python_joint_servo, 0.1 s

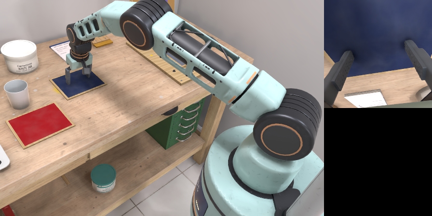R joints 28 71 -17 56 21 43 -1, 646 -459 19, 15 -15 -98, 71 70 0, 79. Torso joints 245. Camera 337 471 755, -4 -74 -67, -99 -6 12
arm.servo_j([0.493, 1.240, -0.305, 0.985, 0.359, 0.746, -0.017])
arm.gripper.move(0.079)
torso.move(0.245)

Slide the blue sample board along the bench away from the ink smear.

arm.servo_j([0.572, 1.232, -0.285, 1.013, 0.357, 0.727, -0.096])
arm.gripper.move(0.080)
